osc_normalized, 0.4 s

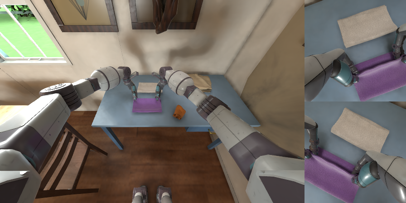R 720 -45 852, -72 18 -68, 69 3 -72, 0, tips 21 48 153, 30 69 155, 5 68 154. L 724 152 853, -70 -24 -68, -69 -4 72, 1, tips 20 -45 154, 30 -66 156, 6 -67 154. Base. Head 0 50. Camera 103 0 1544, 64 0 -77, 0 -100 0

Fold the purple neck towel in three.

[-0.010, 0.001, 0.034, 0.000, 0.000, 0.000, 0.87, 0.000, -0.033, 0.002, 0.000, 0.022, -0.001, 0.000, 0.023, 0.000, -0.011, 0.002, 0.036, 0.000, 0.000, 0.000, 0.93, 0.004, 0.006, -0.001, -0.001, -0.032, -0.016, 0.000, -0.007, 0.002, 0.000, 0.000, 0.000, 0.000, 0.000]
